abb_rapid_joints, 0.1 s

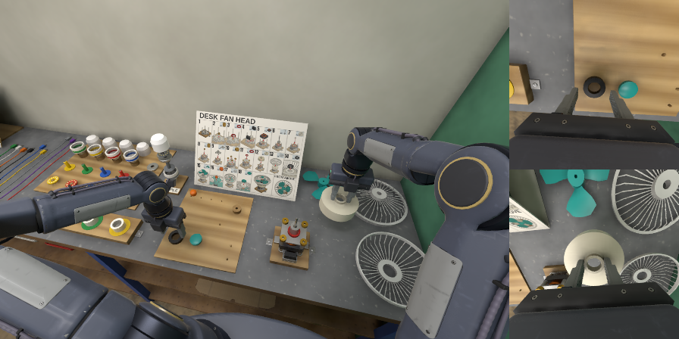R joints -20 39 -17 83 -10 62 12, 531 -168 149, 0 0 -100, -2 -100 0, 37. L joints 76 42 70 118 -70 65 30, 359 350 53, 0 0 -100, -1 -100 0, 60. Torso joints 516. Base. Camera 52 17 712, 69 14 -71, 19 -98 0
T_ROB_R: MoveAbsJ [-20.2,38.9,-17.4,83.0,-10.3,62.0,12.4], vmax, fine, tool0;
T_ROB_R: g_MoveTo 36.9;
T_ROB_L: MoveAbsJ [76.3,42.1,70.3,118.4,-69.7,65.3,29.8], vmax, fine, tool0;
T_ROB_L: g_MoveTo 59.6;
Set_torso [516.3];
Set_base [0.0,0.0,0.0];

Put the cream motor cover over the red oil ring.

T_ROB_R: MoveAbsJ [-23.3,34.8,-17.3,80.7,-10.7,69.3,14.0], vmax, fine, tool0;
T_ROB_R: g_MoveTo 0.5;
Set_base [0.1,0.0,0.0];
